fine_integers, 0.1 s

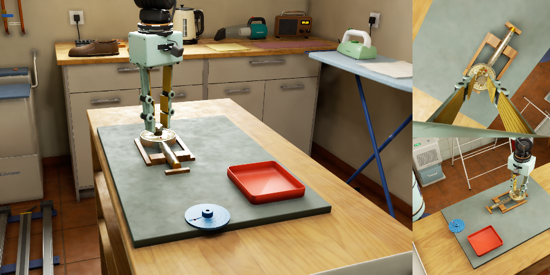R 619 -493 83, 0 0 -100, -41 91 0, 38. Camera -480 -229 483, 87 -32 -37, -34 -94 2
61937,-49251,8332,6654,-30690,35,3836

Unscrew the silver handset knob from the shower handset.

61916,-49270,8342,4654,-31055,37,3841
